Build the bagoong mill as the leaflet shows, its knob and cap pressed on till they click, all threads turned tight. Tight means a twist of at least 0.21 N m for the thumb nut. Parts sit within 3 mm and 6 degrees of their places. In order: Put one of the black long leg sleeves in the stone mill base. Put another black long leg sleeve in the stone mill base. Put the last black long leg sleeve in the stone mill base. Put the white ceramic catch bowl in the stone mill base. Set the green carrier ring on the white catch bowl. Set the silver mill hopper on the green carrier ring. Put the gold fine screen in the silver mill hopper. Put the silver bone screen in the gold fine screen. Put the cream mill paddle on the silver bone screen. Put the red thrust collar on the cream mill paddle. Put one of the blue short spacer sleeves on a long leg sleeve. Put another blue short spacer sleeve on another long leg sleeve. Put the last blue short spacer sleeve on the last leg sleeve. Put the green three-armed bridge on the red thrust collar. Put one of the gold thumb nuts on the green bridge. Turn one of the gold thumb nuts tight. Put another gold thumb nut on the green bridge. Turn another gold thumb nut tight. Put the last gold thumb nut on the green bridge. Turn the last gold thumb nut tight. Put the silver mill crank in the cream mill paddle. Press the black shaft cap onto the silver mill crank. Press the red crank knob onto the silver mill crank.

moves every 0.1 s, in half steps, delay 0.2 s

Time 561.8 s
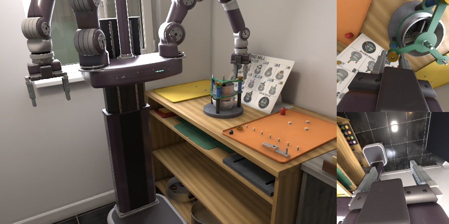C522 R401574466500600501412500453094e412464510 L590599612501600499402501522038e554484599

L498498498500392500500
L498498500500390500500
L498498500498390500500
L498498498498392500500
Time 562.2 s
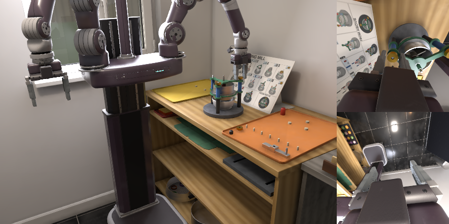C522 R401574466500600501412500453094e412464510 L590600612501600500413501451038e554484599

L500500498498392500500
L500500500498392500500
L498498500498392500500
L498498500498390500500
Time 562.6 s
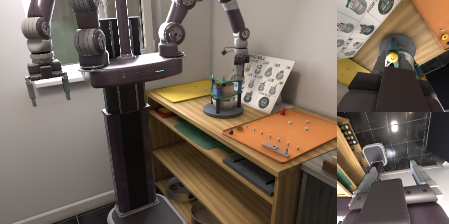C522 R401574466500600501412500453094e412464510 L590600612501600500488500401038e554484599

L500498500498392500500
L500498498498392500500
L498500498500392500500
L498500500500390500500
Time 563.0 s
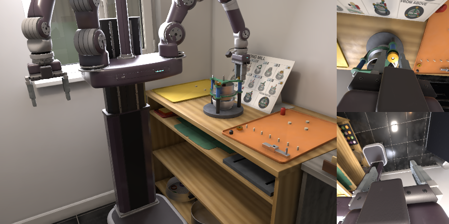C522 R401574466500600501412500453094e412464510 L590600611501600499557499418038e554484599

L500498500498390498500
L500498500498392498500
L498498498498392500500
L498498498498390500500
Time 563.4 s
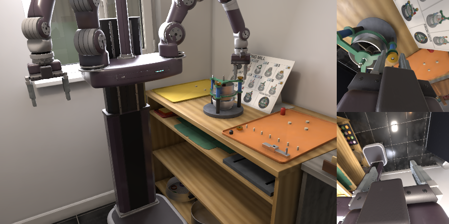C522 R401574466500600501412500453094e412464510 L590600611501600500600499498038e554484599

L500500500500392500500
L500500500500392500500
L498498500498392500500
L498498500498392500500
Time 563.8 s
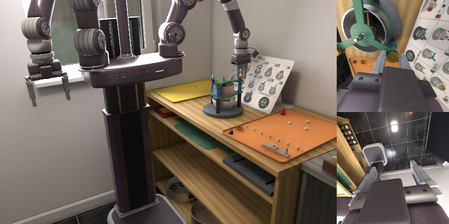C522 R401574466500600501412500453094e412464510 L590600611501600500576499565038e555484599

L498498500500416500500
L500498500500460500500
hold
hold
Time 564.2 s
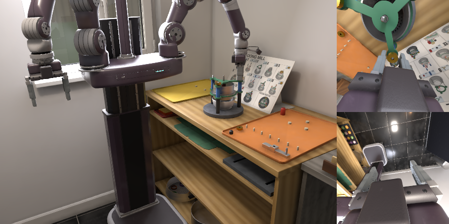C522 R401574466500600501412500453094e412464510 L590600611500600500526500596038e555484599

L498498498500500498462
hold
hold
hold
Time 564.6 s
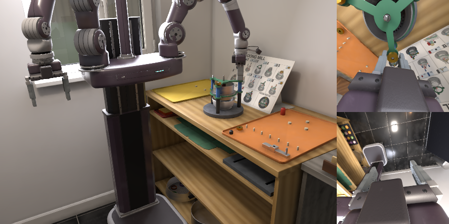C522 R401574466500600501412500453094e412464510 L590600611501600499526500597028e554484599

L498500500502524500500
L498500500502566500500
L498500500502592502500
L498500500502600500500
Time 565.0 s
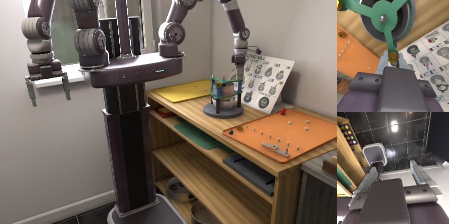C522 R401574466500600501412500453094e412464510 L590600611501600500548500588027e554484599

L498500500502600500500
L498500500502600500500
L498500500502602500500
L498500500502602500500
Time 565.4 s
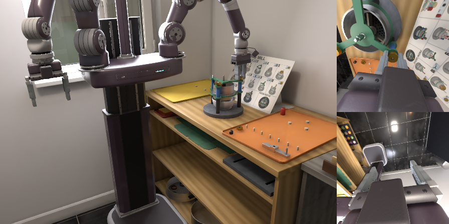C522 R401574466500600501412500453094e412464510 L590600611501600499595500530027e554484599

L498500500502600498500
L498500500502600498500
L498500500502600500500
L498500500502602500500
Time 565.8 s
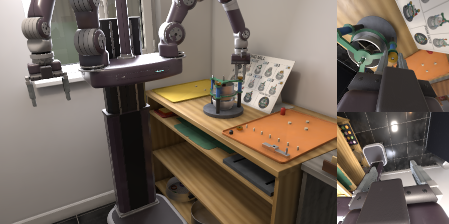C522 R401574466500600501412500453094e412464510 L590600611501600499589499454027e554484599

L498498500502602498500
L498498500502602500500
L498498500502600500500
L498498500502600498500
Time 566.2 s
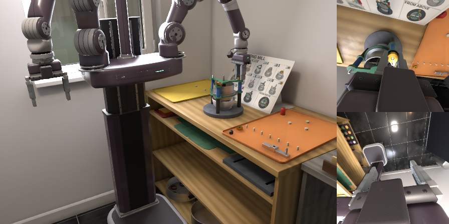C522 R401574466500600501412500453094e412464510 L590600611500600499531499405027e554484599

L498498500504600499500
L498498500504600499500
L498498500502600498500
L498498500502600498500
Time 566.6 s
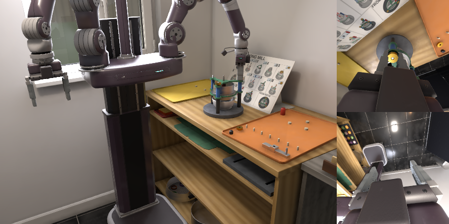C522 R401574466500600501412500453094e412464510 L590600611500600499455499411027e554485599

L498498500503602497500
L498498500503600497500
L498498500503600497500
L498498500502600498500
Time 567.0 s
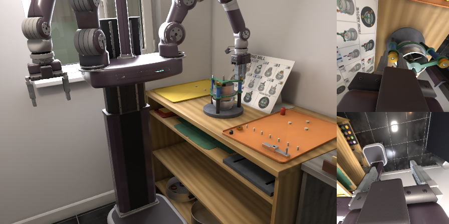C522 R401574466500600501412500453094e412464510 L590600611500600499403500477027e554485599

L498498500502600498500
L498498500502602498500
L498498500502602498500
L498498500502600498500
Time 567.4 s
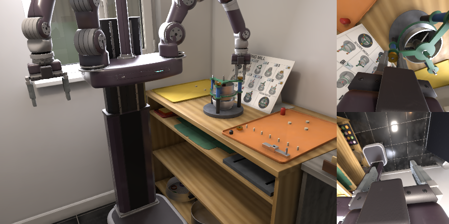C522 R401574466500600501412500453094e412464510 L590600611500600499410500543027e554485599

L498498500502576498500
L498498500502536498500
hold
hold
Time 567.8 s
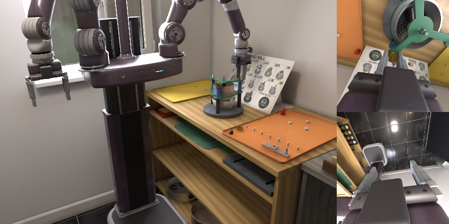C522 R401574466500600501412500453094e412464510 L590600611501600500446501584027e554485599

L498498500500500500511
hold
hold
hold
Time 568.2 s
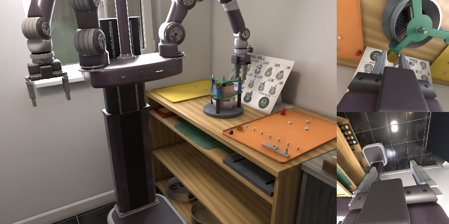C522 R401574466500600501412500453094e412464510 L590600612501600500446501584038e554485599

L500498498500492500500
L500498498500454500500
L500498500500412500500
L498500500498394500500
L498500500498390500500
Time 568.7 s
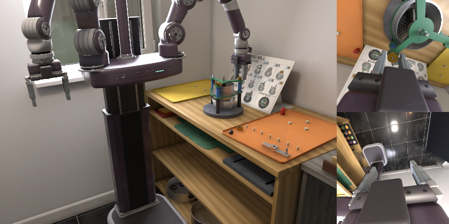C522 R401574466500600501412500453094e412464510 L590600611501600500420500560038e554485599

L498498500500392500500
L498498500500392500500
L498498500498392500500
L500498500498392500500
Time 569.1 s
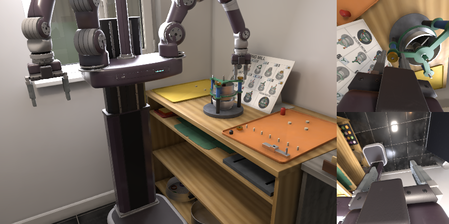C522 R401574466500600501412500453094e412464510 L590600612501600500402501481038e554485599

L500498500498392500500
L498500500498390500500
L498500500500392500500
L498498498500392500500
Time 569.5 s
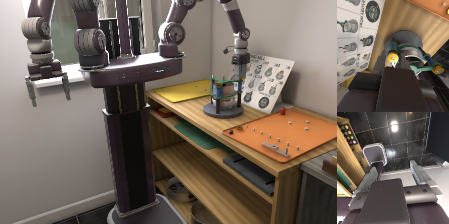C522 R401574466500600501412500453094e412464510 L590600612501600499449500414038e554485599

L498498498498390500500
L498498500498392500500
L500498500498392500500
L500498500498392498500
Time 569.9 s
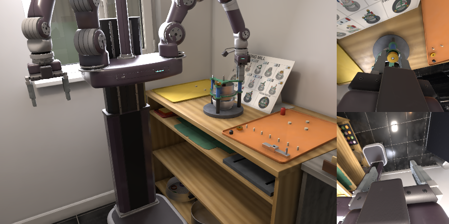C522 R401574466500600501412500453094e412464510 L590600612501600500529500404038e554485599

L498498500500392500500
L498498498500392500500
L500498498498390500500
L498498500498390500500
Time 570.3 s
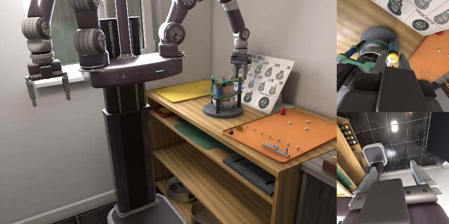C522 R401574466500600501412500453094e412464510 L590600612501600500585500448038e554484599

L498500500500392500500
L500498500500392498500
L500498498498392498500
L498498498498392500500
